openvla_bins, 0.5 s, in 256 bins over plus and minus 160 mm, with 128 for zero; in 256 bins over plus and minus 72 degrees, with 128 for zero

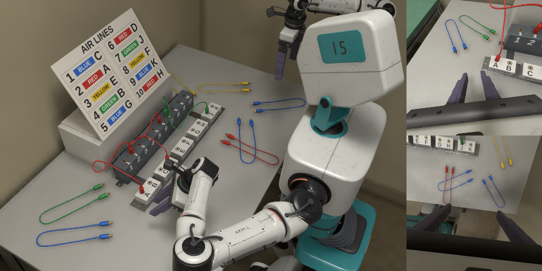R 296 -248 1445, -1 69 72, 50 -62 60, 128. L -151 225 1283, -61 49 63, 10 -73 67, 36. Base. Camera 1173, 1 -69 -72

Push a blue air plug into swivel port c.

128 128 128 128 128 128 255 34 162 109 127 117 111 72 128 128 128
